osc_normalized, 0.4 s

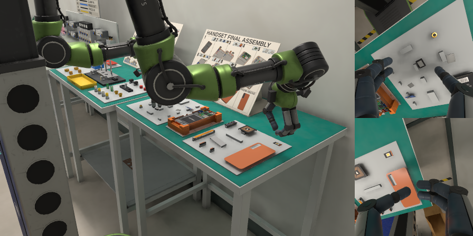R 483 -337 93, 0 0 -100, -26 -97 0, 10, tips 0 -14 129, 12 13 131, -12 13 131. L 411 188 44, -8 -13 -99, 55 82 -15, 87, tips 0 53 146, 12 -52 147, -12 -52 147. Base. Camera -229 -817 527, 54 73 -43, 80 -60 -2

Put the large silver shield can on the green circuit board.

[0.000, 0.002, 0.001, 0.000, 0.000, 0.000, 0.84, 0.000, 0.000, 0.000, 0.000, 0.000, 0.000, 0.000, 0.000, 0.000, -0.014, 0.035, -0.021, -0.001, 0.003, 0.037, -1.00, 0.000, 0.086, 0.002, 0.000, -0.083, 0.002, 0.000, -0.089, 0.002, 0.000, 0.000, 0.000]
